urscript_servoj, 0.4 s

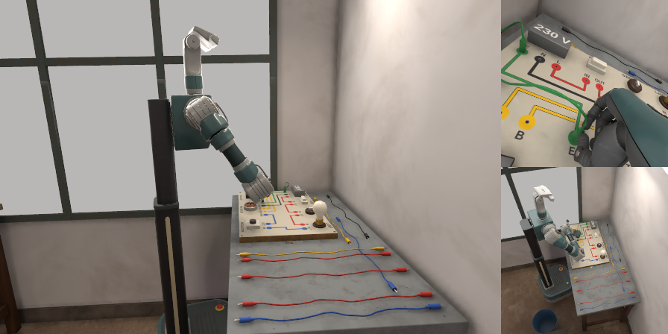R joints 33 18 -85 115 -5 -104 108, 365 65 852, 7 13 -99, 92 -39 1, 0, tips 17 34 107, 19 56 108, 6 44 63, -10 41 57, -22 41 52. Torso joints 788. Base. Camera -75 -1246 1323, 27 94 -22, 96 -28 -2
servoj([0.5689, 0.3108, -1.4913, 2.0022, -0.0831, -1.8167, 1.8896])
rq_move(255)
set_thumb([0.017, 0.034, 0.107])
set_index([0.019, 0.056, 0.108])
set_middle([0.006, 0.044, 0.063])
set_ring([-0.010, 0.041, 0.057])
set_little([-0.022, 0.041, 0.052])
set_torso([0.788])
set_base([0.000, 0.000, 0.0000])

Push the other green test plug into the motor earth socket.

servoj([0.5569, 0.3083, -1.5017, 1.9722, -0.0909, -1.7947, 1.8956])
rq_move(254)
set_thumb([0.021, 0.059, 0.089])
set_index([0.024, 0.033, 0.091])
set_middle([0.006, 0.045, 0.062])
set_ring([-0.010, 0.042, 0.056])
set_little([-0.022, 0.042, 0.051])
set_base([0.000, 0.000, 0.0003])
